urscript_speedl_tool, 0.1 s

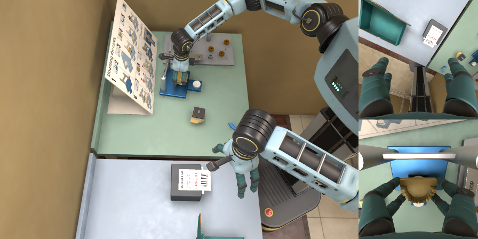R 28 1073 782, 0 100 0, 15 0 99, 66, tips 19 -40 131, 19 42 131, -19 33 131, -19 -32 131. L 157 754 260, 0 100 0, -43 0 90, 112, tips 19 66 131, 19 -66 131, -19 -66 131, -19 66 131. Camera 1139, 2 88 47, 100 -2 0

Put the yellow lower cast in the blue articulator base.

speedl(in_tool([0.003, -0.001, 0.020, 0.00, 0.00, 0.00]), a=5) # right
rq_move(137) # right
set_thumb([0.000, 0.000, 0.000]) # right
set_index([0.000, 0.000, 0.000]) # right
set_middle([0.000, 0.000, 0.000]) # right
set_ring([0.000, 0.000, 0.000]) # right
speedl(in_tool([0.000, 0.000, 0.000, 0.00, 0.00, 0.00]), a=5) # left
rq_move(0) # left
set_thumb([0.000, 0.000, 0.000]) # left
set_index([0.000, 0.000, 0.000]) # left
set_middle([0.000, 0.000, 0.000]) # left
set_ring([0.000, 0.000, 0.000]) # left
